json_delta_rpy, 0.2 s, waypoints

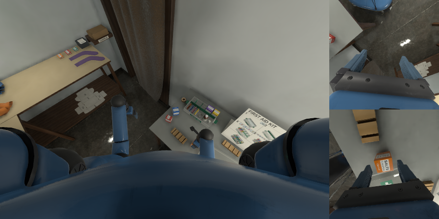R 250 -246 85, 0 0 -100, 71 -71 0, 72. L 435 247 196, 4 1 -100, 0 100 1, 94. Base. Camera 94 -2 938, 47 -1 -88, -3 -100 0

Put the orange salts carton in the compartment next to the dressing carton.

{"right": {"position": {"x": 0.0, "y": 0.0, "z": -19.2}, "rotation": {"roll": 0.0, "pitch": -0.5, "yaw": 0.0}}, "left": {"position": {"x": 0.1, "y": 0.0, "z": 0.0}}, "base": {"forward": 0.0, "left": 0.1, "turn_left": 0.0}}
